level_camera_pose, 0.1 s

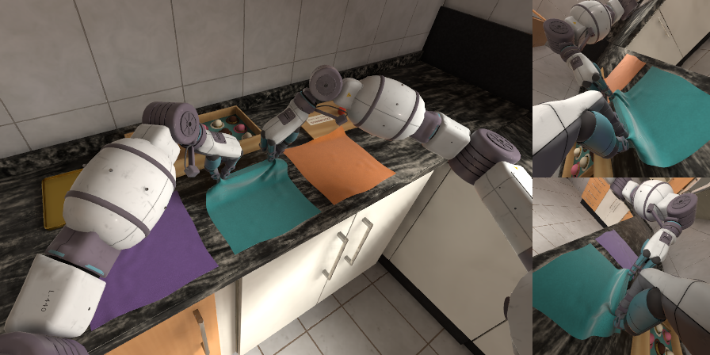R 59 569 687, -13 97 22, -85 0 -53, 0, tips 22 47 154, 27 66 156, 9 56 79. L -86 568 596, -14 96 23, -85 0 -53, 0, tips 22 -47 154, 29 -66 156, 9 -56 78. Base. Camera 662, 5 70 72, 100 -7 0
R515642422487597522415500447000t500500500i500500500m500500500 L479642399486596523415500447000t500500500i500500500m500500500 B500500500

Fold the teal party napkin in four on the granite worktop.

R515642421485596524415500447000t501522492i502479492m500500501 L479641398484596525415500447000t502479492i500520492
